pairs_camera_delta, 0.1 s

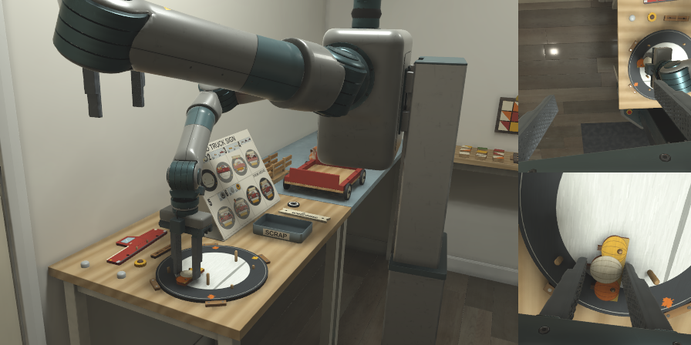R -186 255 1223, -2 96 29, 89 15 -43, 47. L -284 -135 956, -2 96 29, 35 -27 90, 128. Base. Camera 636, 2 -96 -29

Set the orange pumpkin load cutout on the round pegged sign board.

R: position x=+0 y=+6 z=+2 rotation rx=-0.1 ry=+0.0 rz=+0.1 grip=-10 | L: position x=+0 y=+0 z=+0 | base forward=+0 left=+0 turn_left=+0.0
